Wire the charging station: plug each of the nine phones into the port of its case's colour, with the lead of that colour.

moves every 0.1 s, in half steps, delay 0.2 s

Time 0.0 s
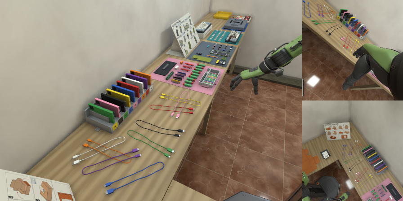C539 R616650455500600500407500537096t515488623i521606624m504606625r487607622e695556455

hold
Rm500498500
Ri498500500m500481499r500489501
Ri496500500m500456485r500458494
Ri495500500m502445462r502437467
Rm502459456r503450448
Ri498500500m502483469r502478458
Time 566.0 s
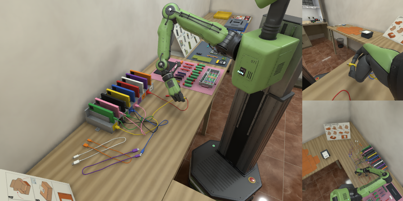C539 R538663457551586491497492400000t517536606i520554609m507545563r490542556e525570530

R501478501e500476503
hold
hold
hold
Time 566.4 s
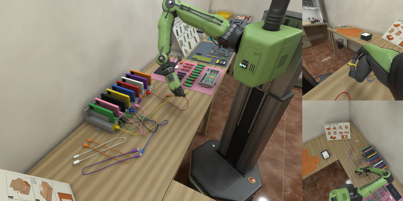C539 R539658458550586491497492400000t517536606i520554609m507545563r490542556e524565530

hold
hold
R491512508502508496500t500510495i501489493m500500499r500501499
R480526516502518493500t500509495i501490493
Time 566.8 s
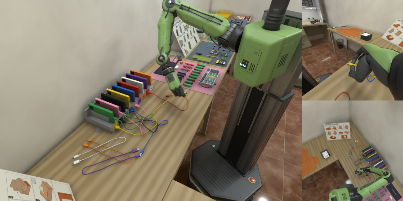C539 R538658458550586491497492400000t517536606i520554609m507545563r490542556e525565530

R471536524502526490500
R468538527505530490500
R469540529505532490500t501508496i502491494
R471542527505534493500
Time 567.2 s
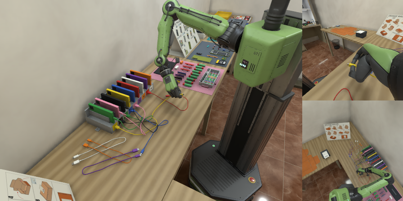C539 R533665462554583484481494402000t517536606i519553609m507545563r490543556e526572536

R471540527506536495500
R469540526507536496500i497493495
R471540524507534499500
R472538523507534499500
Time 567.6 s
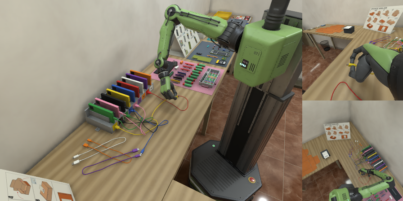C539 R527673467553581474457499410000t516536606i523553608m507545562r490543556e531580543

R474534522507532499500i502491494
R477530522508530500500
R481524518507524502500
R487518512507518502500
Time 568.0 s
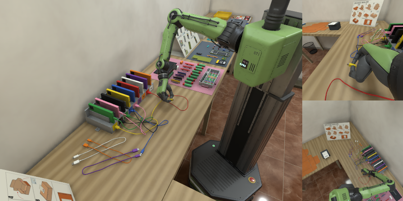C539 R521681472546582466437504422000t517536606i520554609m507545562r490543556e536586548

R491512505504510502500
R497504500
hold
hold
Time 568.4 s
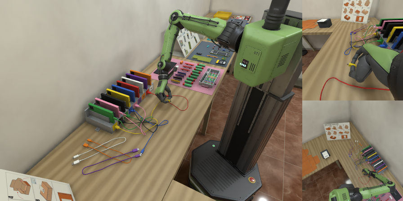C539 R519683473543583465431505428000t517536606i520553608m507545562r490543556e537588550

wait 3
B500500504
B500500516
B500500533
B500500549
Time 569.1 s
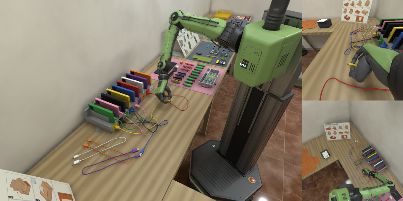C539 R519683473543583465431505428000t517536606i520553608m507545562r490543556e536588548

B500500562
R500498497 B500500569
B500500572
B500500569
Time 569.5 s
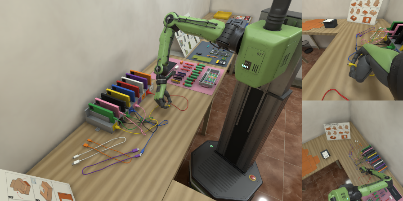C539 R518683456548583472443505418000t517536606i520553608m507545562r490543556e522588531

B500500562
B500500550
B500500535
R501500502 B500500518
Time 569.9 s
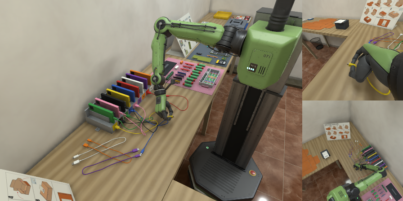C539 R521683435552583482459505409000t517536606i520553608m507545562r490543556e511587511

hold
R499500503
hold
R500500500
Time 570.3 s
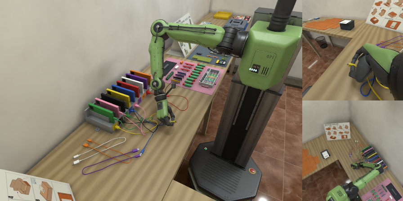C539 R522683429553583484464505407000t517536606i520553608m507545562r490543556e509587507

hold
hold
hold
R500496500
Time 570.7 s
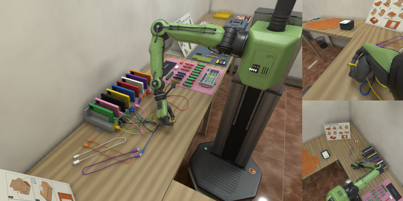C539 R522683430553583484463505407000t517536606i520553608m507545562r490543556e510588507

R500486500e500486500
R500472500e500472500
R500460500e500460500
R502450499e499454498
R500440500e499450496
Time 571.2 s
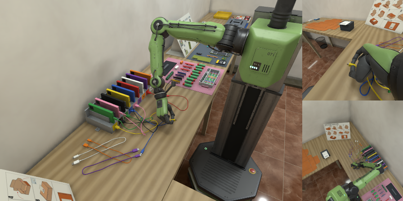C539 R522678430553583484463505407000t517536606i520553608m507545562r490543556e509583507

R501442502e499450496
R501446504e499452498
R502448506e500454500
R502446506e500454500
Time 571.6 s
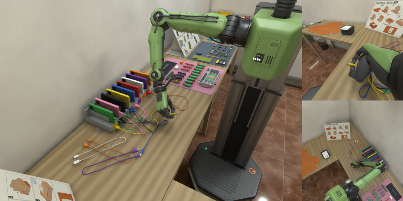C539 R522666429554583484464505407000t517536606i520553608m507545562r490543556e509572507

R501448504e500454500
R501448504e500454500
R501448504i500492495e500454500
R501448504e500454500
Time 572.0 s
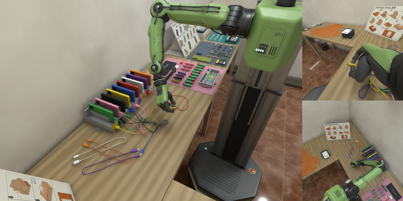C539 R522656429554583484464505407000t517536606i520553608m507545562r490543556e509562507

R501446504e500454500
R501446504e500454500
R501452504e500454500
R502462506e501458504
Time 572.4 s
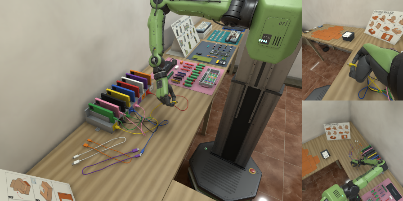C539 R522647429554583484464505407000t516536606i519554609m507545562r490543556e509552507

R501476504e501474504
hold
hold
R494500502497508493500
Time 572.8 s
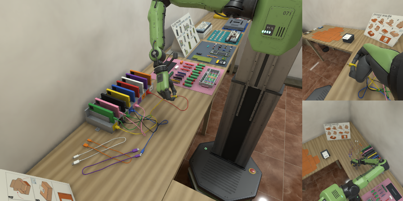C539 R522642430553583484463505407000t516536606i519554609m507545562r490543556e510546507

R489500506494518485500
R481502513492528478500
R477508513493536475500
R479518501500542487500
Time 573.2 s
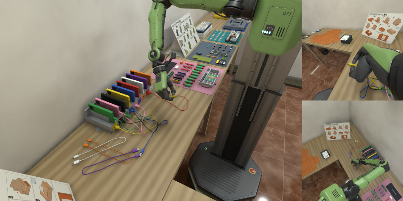C539 R520642431558578475454506412000t516536606i519554609m507545562r490543556e512550512

R485522489510544505500
R491520486520546518500t501509495i502491494
R493512492522546524500
R495502504522544526500
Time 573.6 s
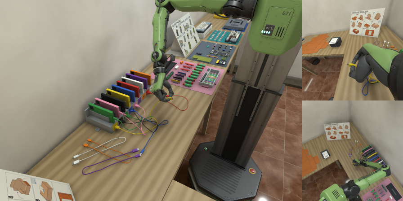C539 R516646430548579462429510430000t516536606i519554609m507545562r490543556e517557518

R495494515524544525500t501508496
R492488524520548520500
R487488528513550512500t501511495i502489493
R480498527501552502500t501510495i502490494
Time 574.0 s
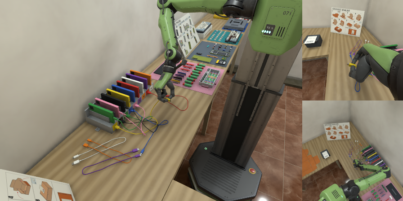C539 R514646432522590464409505458000t516536606i519554609m507545562r490543556e519560521

R474508522489552493500t501508496i501491495
R474516521483552489500
R475518518481552488500
R476518515481552488500i502491494
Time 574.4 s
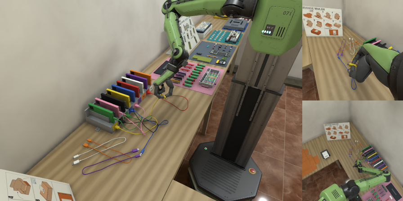C539 R509647437510588453400507494000t516536606i519554609m507545562r490543556e527570527

R477518513481552490500
R479520512484554491500
R479520512484554491500
R479518512486554490500
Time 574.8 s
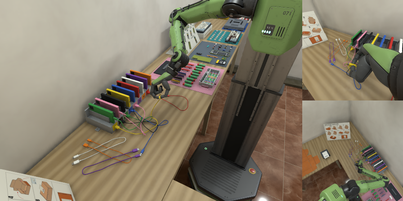C539 R503650439496580441406517529000t516536606i519554609m507545562r490543556e539584530

R477518513488554492500
R478520510493556492500
R480520510495556491500
R482518509498556490500
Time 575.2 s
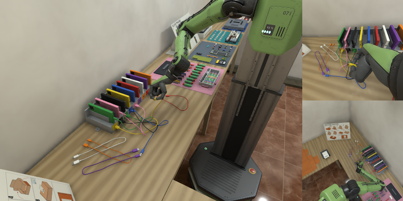C539 R498654442477576439425526561000t516536606i519554609m507545562r490543556e548599525

R481518511500556489500
R480520510504556488500
R480522510506554487500
R482522509508554486500t501509496i502490494
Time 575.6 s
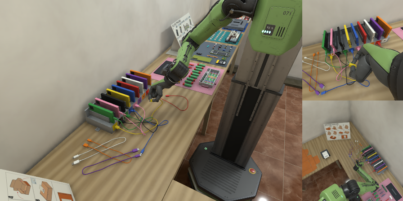C539 R493659445460579454462531587000t516536606i519554609m507545562r490543556e553612513

R480524510510554486500t501508496i502491494
R473530514510554488500
R468538516509554490500
R468538516510550492500
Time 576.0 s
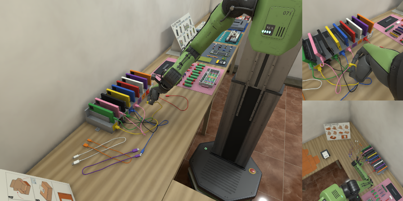C539 R489664447454585473496528596000t516536606i520553609m507545562r490543556e551620497

R473532514512542491500
R483522511510534492500i500492495
R489514506508524493500
R497506503505514496500
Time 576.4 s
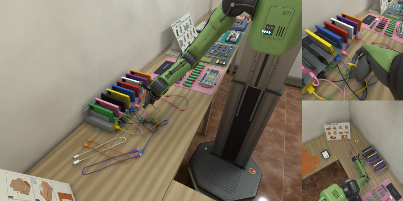C539 R484672451455589493528521594000t516536606i520553609m507545562r490543556e546621484

Ri502491494
hold
R500500500
hold
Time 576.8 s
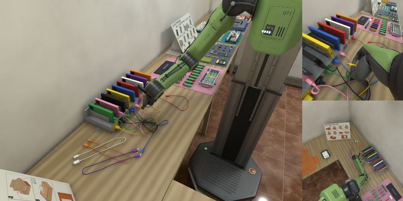C539 R483672452456590498534519592000t516536606i519554609m507545562r490543556e545621481

hold
hold
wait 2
R491504505503506497500
R480508510508512493500
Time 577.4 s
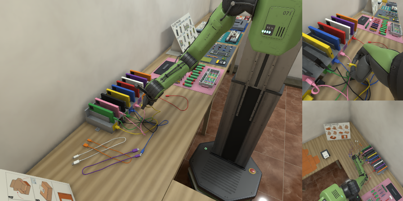C539 R483673452456590498534519592000t516536606i519554609m507545562r490543556e545621481

R475510514511518489500
R474510516512520487500
R477506517512522487500
R480504516511522485500
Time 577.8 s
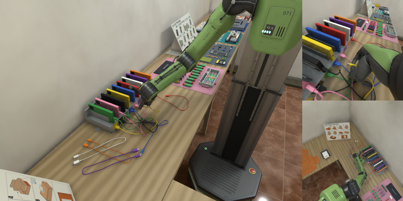C539 R479675455463592509545510589000t516536606i519554609m507545562r490543556e539618474

R482502515510520486500
R483500517508518486500
R478498517505512490500
R472498517501508491500
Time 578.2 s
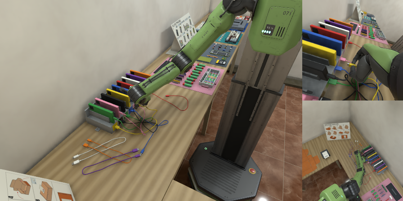C539 R475675458475595520558498581000t516536606i519554609m507545562r490543556e532613465

R470500518498504494500
R473500514497502497500
R482500509
R488498507
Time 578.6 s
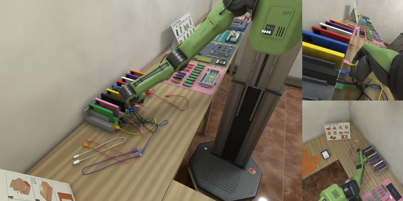C539 R470676462480596520561496579000t516536606i519554609m507545562r490543556e526607460

hold
R498500501
R499500498500500500500
hold
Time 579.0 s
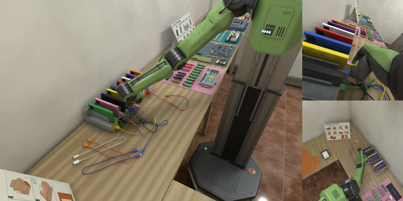C539 R468675463480596520561496579000t516536606i519554609m507545562r490543556e525606460

hold
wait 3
R500500500500498500500
R499500503
R497500503500498500500
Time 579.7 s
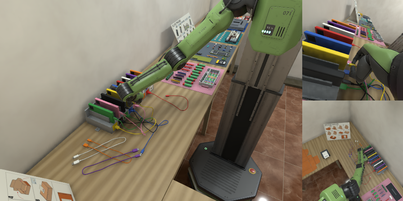C539 R468675463480596520561497579000t516536606i519554609m507545562r490543556e525606460

R495498504
R493498503
R493500503500502500500
R494500502t503509496i502490494
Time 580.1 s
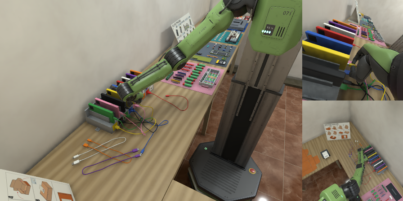C539 R468675463480596519560497580000t516536606i519554609m507545562r490543556e524606460

R494500502500502500500t503511495i502489493
Rt504513494i503487492
Rt504514492i503486490
Rt504516491i503484489
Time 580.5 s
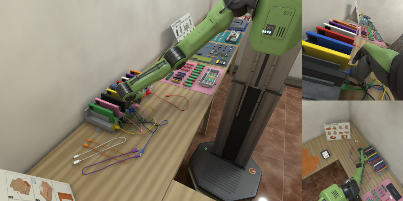C539 R467675463480596519561497579000t516536606i520554609m507545562r490543556e524605459

Rt504517490i504483487
hold
hold
R493502503498506501500t504518489i504482486
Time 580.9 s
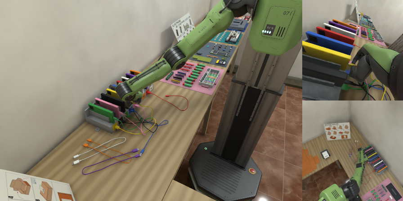C539 R467675463480596519561497579000t516536606i519554609m507545562r490543556e524605459

R491502505499510503500
R491500505499508503500
R491500505500504500500
hold
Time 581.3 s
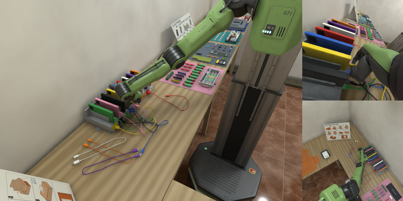C539 R467675464480596520564498577000t515536606i519554609m507545562r490543556e522603458

hold
hold
hold
hold
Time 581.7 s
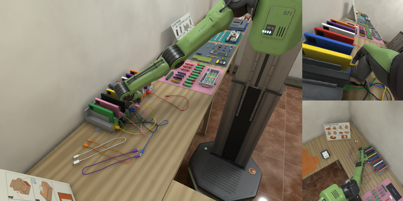C539 R466675464480596519565498576000t514536606i519554609m507545562r490543556e522602457

hold
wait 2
R494500502499504503500
R493500503499508503500
R491500505499508503500
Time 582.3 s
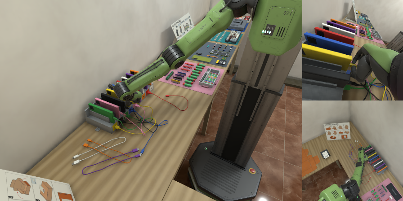C539 R466675464480596519565498576000t514536606i519554609m507545562r490543556e521602457

R489500506t507518490
R489500506498502501500
R491500505
hold
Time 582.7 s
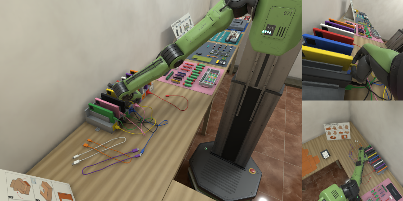C539 R465675464480596520568499573000t514536606i519554609m507545562r490543556e520600456

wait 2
R496500501t504510495i502490493
R500500500500500500500t500500501i500499500
R502498499502500499500t500498500i500501500
R503498497t500497500i500503500
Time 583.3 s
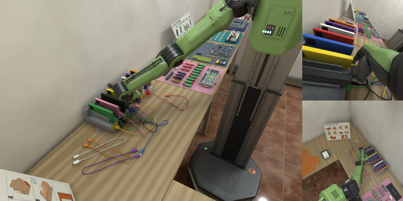C539 R465675464480596520568499573000t514536606i519554609m507545562r490543556e520600456

R503496497t501496500i500504500
R507492495502500499500t501493500i499510499m500499503r500499502
R512484491506500498500t502492501i499510499m500499506r500499505
R513472489506500498500t502496500r500499505
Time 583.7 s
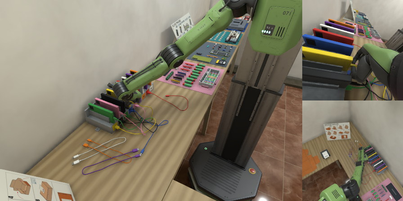C539 R466675464480596521568499573004t514533606i519558609m507545563r490543556e521601456

R491450486503498501500t502499500m500500506r500499505
R465430487498492507500m499500506r500499505
R436418490492486512500t501500500r500499504
R417416495487482516500m500500503r500499503
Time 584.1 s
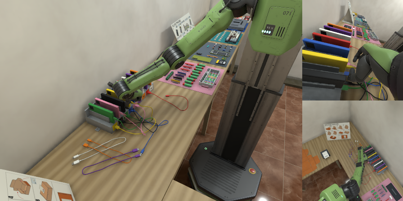C539 R465667462479595523567497574013t516527606i518567608m507544570r490542562e521602459

R409414498485476518500
R409412498486470520500
R414408498491462521500
R421410500494456524500
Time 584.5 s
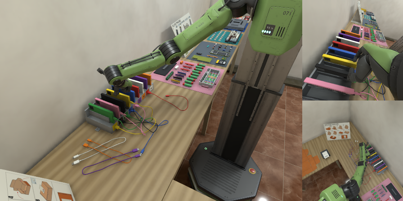C539 R448649460466594510555511583013t517527606i518567608m506544574r490541566e516596464

R436426505502454527500
R452446509509452531500
R468464506514452531500
R480474503515452529500
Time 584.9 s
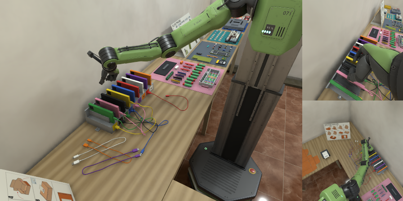C539 R432632460450586495525520595013t517527606i518567608m507544574r490540566e515594474

R481478513519454527500
R476478528523454528500
R470478539525454527500
R469478542526454524500
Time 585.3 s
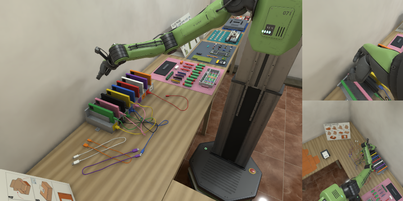C539 R426626463435575485484506598013t517527606i518567608m507544574r490540566e519595491

R473476529527454520500
R480478514527452515500
R490482497526450512500
R499488485526450507500
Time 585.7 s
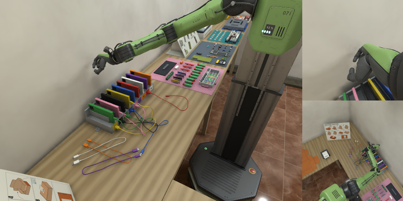C539 R421621468431569477456486589013t517527606i518567608m507544574r490540566e520586507

R509496473525448504500
R515504467523448500500
R521512460520446497500
R519518459512446493500
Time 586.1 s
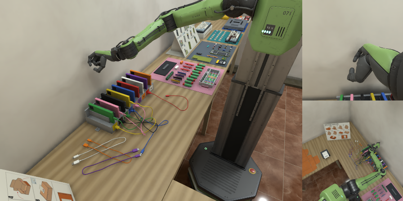C539 R421620464439571466429469563013t517527606i518567608m507544574r490540566e519573516

R500516466497450493500
R482508479481454494500
R477500489473456495500
R487492499471456496500
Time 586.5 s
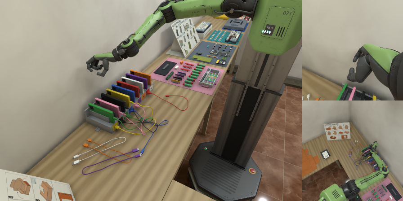C539 R424622456457575449410470532013t517527606i518567608m507544574r490540566e518568517

R501484504470454499500
R514478510473454502500
R519466512486456509500
R517452511504458518500
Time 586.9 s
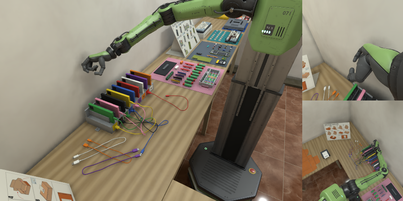C539 R423620456479563425403476507013t517527606i518567608m507544574r490540566e519572516

R515448507522460524500
R512452504533462526500
R515458501539464524500
R517464500541464519500
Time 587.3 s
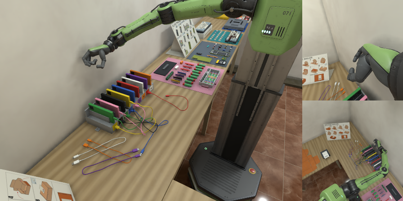C539 R426611458493566425409465477013t517527606i518567608m507544574r490540566e516564516

R521470499542462514500
R521478499540460511500
R525478499538458509500
R529480498536454506500
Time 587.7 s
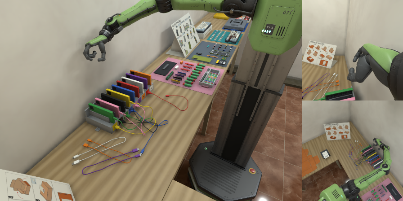C539 R430605459501585447425465444013t517527606i518567608m507544574r490540566e512548512

R534478500533452503500
R540484500531452497500
R547482500526450495500
R554486501522448492500
